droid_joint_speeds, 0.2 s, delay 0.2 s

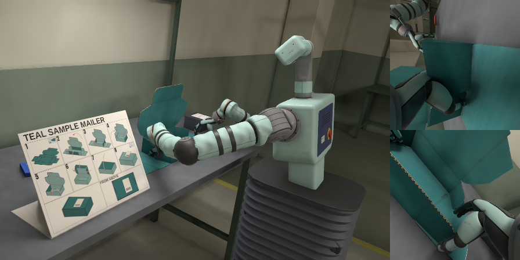R joints 45 30 -30 113 55 -113 82, 536 -116 828, 4 0 -100, 100 8 4, 69, tips 13 -1 105, 17 80 106, 4 81 106. L joints 56 58 -52 88 105 -41 -74, 614 185 794, 62 -6 -78, 9 100 0, 0, tips 14 -23 104, 17 -33 102, 4 -34 102. Torso joints 179. Base. Camera -279 1414 1441, 47 -82 -32, -84 -53 14

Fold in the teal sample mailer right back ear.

[0.18, -0.08, -0.03, -0.34, -0.08, 0.20, -0.15, 0.14, 0.000, 0.000, 0.000, 0.000, 0.000, 0.000, 0.000, 0.000, 0.000, 0.00, 0.00, 0.00, 0.00, 0.00, 0.00, 0.00, 1.00, 0.000, 0.000, 0.000, 0.000, 0.000, 0.000, 0.000, 0.000, 0.000, 0.000, 0.000, 0.000, 0.00]
